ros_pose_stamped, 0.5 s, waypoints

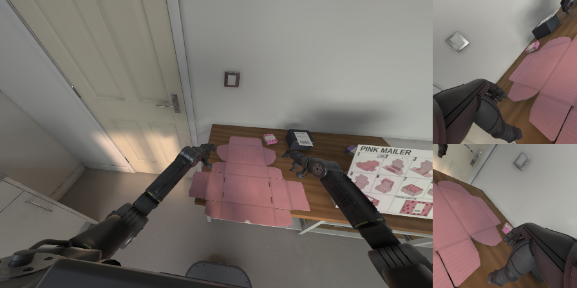R 612 -296 935, 24 9 -97, 91 34 26, 62, tips 13 3 105, 18 77 106, 3 78 105, -10 77 102, -24 78 91. L 608 103 935, 24 -9 -97, -91 33 -26, 62, tips 13 -3 105, 18 -77 106, 3 -77 105, -10 -76 102, -24 -78 91. Base. Head 7 46. Camera 134 9 1539, 68 9 -73, 13 -99 0
right_pose: {position: {x: 0.6121, y: -0.2961, z: 0.9353}, orientation: {x: 0.566, y: 0.814, z: 0.107, w: 0.075}}
right_gripper: {position: 0.0624}
right_thumb: {thumb_x: 0.0127, thumb_y: 0.0025, thumb_z: 0.1050}
right_index: {index_x: 0.0176, index_y: 0.0774, index_z: 0.1059}
right_middle: {middle_x: 0.0034, middle_y: 0.0776, middle_z: 0.1053}
right_ring: {ring_x: -0.0104, ring_y: 0.0766, ring_z: 0.1022}
right_little: {little_x: -0.0238, little_y: 0.0780, little_z: 0.0907}
left_pose: {position: {x: 0.6078, y: 0.1031, z: 0.9350}, orientation: {x: -0.571, y: 0.811, z: -0.106, w: 0.076}}
left_gripper: {position: 0.0616}
left_thumb: {thumb_x: 0.0128, thumb_y: -0.0027, thumb_z: 0.1048}
left_index: {index_x: 0.0176, index_y: -0.0766, index_z: 0.1056}
left_middle: {middle_x: 0.0034, middle_y: -0.0773, middle_z: 0.1053}
left_ring: {ring_x: -0.0104, ring_y: -0.0764, ring_z: 0.1022}
left_little: {little_x: -0.0238, little_y: -0.0780, little_z: 0.0907}
base: {forward: 0.0000, left: 0.0000, turn_left: 0.000}
head: {pan: 0.129, tilt: 0.810}

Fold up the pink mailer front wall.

right_pose: {position: {x: 0.6112, y: -0.2949, z: 0.8980}, orientation: {x: 0.564, y: 0.815, z: 0.109, w: 0.073}}
right_gripper: {position: 0.0592}
right_thumb: {thumb_x: 0.0129, thumb_y: 0.0028, thumb_z: 0.1039}
right_index: {index_x: 0.0176, index_y: 0.0760, index_z: 0.1048}
right_middle: {middle_x: 0.0034, middle_y: 0.0756, middle_z: 0.1053}
right_ring: {ring_x: -0.0105, ring_y: 0.0760, ring_z: 0.1022}
right_little: {little_x: -0.0237, little_y: 0.0772, little_z: 0.0913}
left_pose: {position: {x: 0.6059, y: 0.1034, z: 0.8980}, orientation: {x: -0.574, y: 0.808, z: -0.105, w: 0.076}}
left_gripper: {position: 0.0593}
left_thumb: {thumb_x: 0.0128, thumb_y: -0.0034, thumb_z: 0.1048}
left_index: {index_x: 0.0176, index_y: -0.0759, index_z: 0.1056}
left_middle: {middle_x: 0.0034, middle_y: -0.0751, middle_z: 0.1052}
left_ring: {ring_x: -0.0105, ring_y: -0.0758, ring_z: 0.1022}
left_little: {little_x: -0.0237, little_y: -0.0772, little_z: 0.0913}
base: {forward: 0.0000, left: 0.0001, turn_left: 0.000}
